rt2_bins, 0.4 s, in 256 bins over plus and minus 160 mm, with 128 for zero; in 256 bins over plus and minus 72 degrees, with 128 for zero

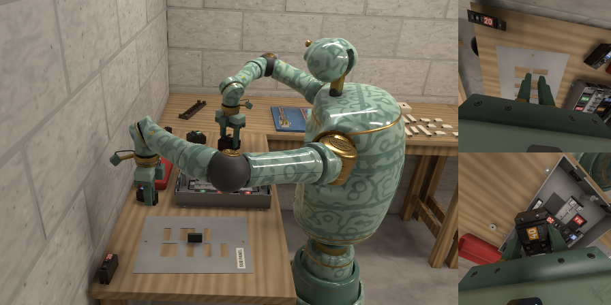R 425 -131 1008, 0 0 -100, -88 47 0, 50. L 562 307 1013, 0 1 -100, 15 -99 -1, 15. Base. Camera 166 1155 1661, 17 -87 -47, -98 -22 4

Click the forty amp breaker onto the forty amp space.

0 145 165 119 128 128 184 163 128 128 128 128 128 128 221 128 128 128
